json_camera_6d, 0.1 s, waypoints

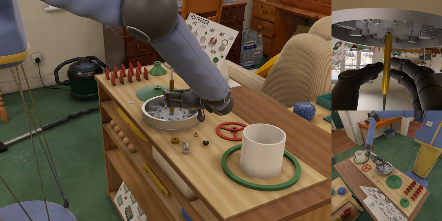R 29 -61 1427, -58 -15 80, -80 29 -53, 12, tips 0 -18 176, 15 17 177, -15 17 177. Base. Camera 706, -1 -89 -46
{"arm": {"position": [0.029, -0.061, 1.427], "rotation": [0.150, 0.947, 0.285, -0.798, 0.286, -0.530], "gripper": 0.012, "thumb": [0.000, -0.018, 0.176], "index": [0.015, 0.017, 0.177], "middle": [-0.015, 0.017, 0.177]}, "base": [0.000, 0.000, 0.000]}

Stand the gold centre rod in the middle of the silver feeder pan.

{"arm": {"position": [0.029, -0.061, 1.427], "rotation": [0.157, 0.948, 0.277, -0.798, 0.287, -0.529], "gripper": 0.016, "thumb": [0.000, -0.020, 0.177], "index": [0.015, 0.019, 0.178], "middle": [-0.015, 0.019, 0.178]}, "base": [0.000, 0.001, 0.000]}
